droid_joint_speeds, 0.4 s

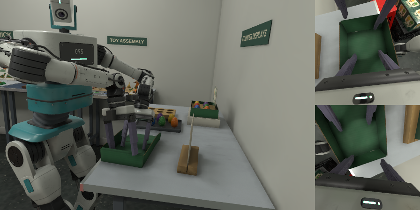R joints 87 29 -103 110 68 -83 7, 450 -116 833, 25 -12 -96, 94 -19 27, 106. L joints 60 38 -81 108 72 -56 -14, 423 11 798, 10 -52 -85, -98 -18 0, 85. Torso joints 341. Base. Camera 847 -767 1200, -37 90 -24, 92 39 5

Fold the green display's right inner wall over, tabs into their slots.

[0.05, 0.13, -0.09, 0.23, -0.22, 0.16, -0.40, 0.18, -0.01, 0.01, 0.00, 0.00, 0.00, 0.01, -0.01, 0.33, 0.000, 0.000, 0.000, 0.000]
